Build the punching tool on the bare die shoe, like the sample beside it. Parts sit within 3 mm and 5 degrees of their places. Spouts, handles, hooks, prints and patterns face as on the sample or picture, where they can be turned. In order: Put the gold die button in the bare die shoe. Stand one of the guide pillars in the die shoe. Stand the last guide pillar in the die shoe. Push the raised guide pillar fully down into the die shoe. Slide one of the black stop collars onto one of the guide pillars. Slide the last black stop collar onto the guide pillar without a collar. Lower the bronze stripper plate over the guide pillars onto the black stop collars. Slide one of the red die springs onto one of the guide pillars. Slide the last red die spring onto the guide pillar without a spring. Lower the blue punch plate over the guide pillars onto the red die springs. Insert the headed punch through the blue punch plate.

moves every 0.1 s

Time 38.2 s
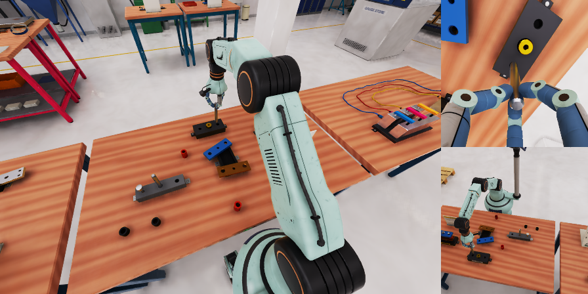C551 R494621412497600503466496594009t500490645i512507646m489507646e523544326 E480552

R504498510498500499500
hold
hold
hold
R500507502499500500500
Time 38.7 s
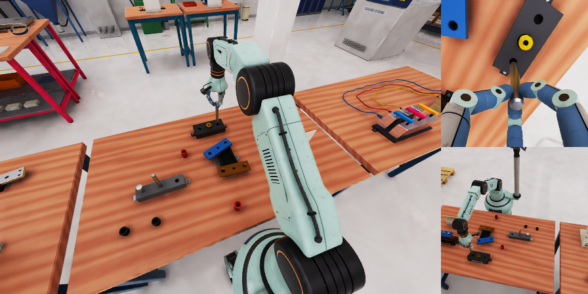C551 R495621414498600502466497594009t500490645i512507646m489507646e523549329 E480552

R501514503
R501515503t500525483i465480468m535482468
R500511501
R500509499
R500510499
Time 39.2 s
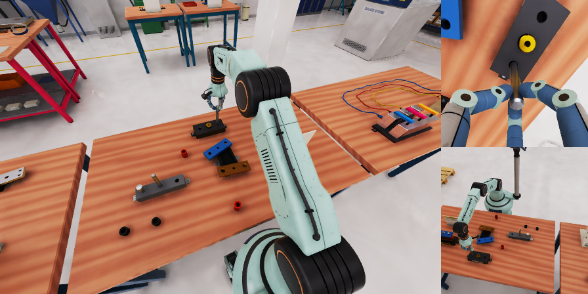C551 R495629414498600501466498594009t500490645i512507646m489507646e522552331 E480552

R500512500
R500514500
R500520500
R500523501t500526482i466480471m534480470
R500525500
